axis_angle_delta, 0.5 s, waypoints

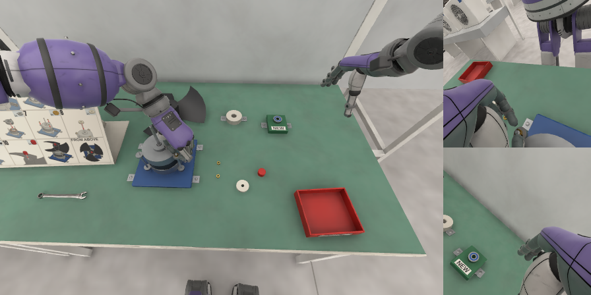R 528 -265 209, 0 0 -100, 97 23 0, 96, tips 15 -12 123, 21 106 124, 4 106 125, -13 107 122. L 389 149 89, -2 7 -100, 53 85 5, 6, tips 17 -32 106, 18 -62 108, 6 -44 74, -10 -40 66. Base. Head 4 55. Camera 115 5 536, 57 4 -82, 8 -100 0

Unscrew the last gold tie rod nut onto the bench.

right position: 0.0 0.0 0.0; thumb: 0.0 0.0 0.0; index: 0.0 0.0 0.0; middle: 0.0 0.0 0.0; ring: 0.0 0.0 0.0
left position: -0.4 0.0 0.0; rotation: 0.00 0.00 -1.00 60.0; gripper: 0.6; thumb: 0.0 0.1 0.0; index: 0.1 0.0 0.0; middle: 0.0 0.0 0.0; ring: 0.0 0.0 0.0
base: 0.0 0.0 0.0
